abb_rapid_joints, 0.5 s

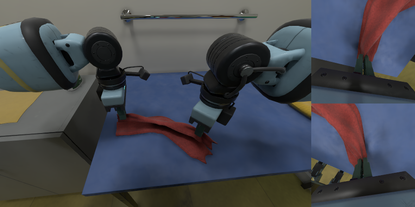R joints 145 42 -90 122 -74 93 37, 433 -153 59, 0 -1 -100, 69 -72 1, 4. L joints 142 25 -90 99 103 -94 168, 517 81 59, 0 0 -100, -100 -7 0, 4. Torso joints 214. Base. Head -5 42. Camera 256 -7 337, 74 -6 -67, -9 -100 0
T_ROB_R: MoveAbsJ [144.9,41.6,-90.3,122.4,-74.1,92.6,37.4], vmax, fine, tool0;
T_ROB_R: g_MoveTo 3.9;
T_ROB_L: MoveAbsJ [141.8,25.2,-90.3,98.9,102.7,-93.6,167.9], vmax, fine, tool0;
T_ROB_L: g_MoveTo 4.4;
Set_torso [214.0];
Set_base [0.0,0.0,0.0];
Set_head [-4.9,42.1];

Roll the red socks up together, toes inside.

T_ROB_R: MoveAbsJ [142.8,41.0,-93.0,125.7,-77.6,89.3,39.6], vmax, fine, tool0;
T_ROB_R: g_MoveTo 6.1;
T_ROB_L: MoveAbsJ [139.2,27.5,-91.7,103.8,100.3,-91.2,171.0], vmax, fine, tool0;
T_ROB_L: g_MoveTo 6.3;
Set_base [0.1,0.2,0.0];
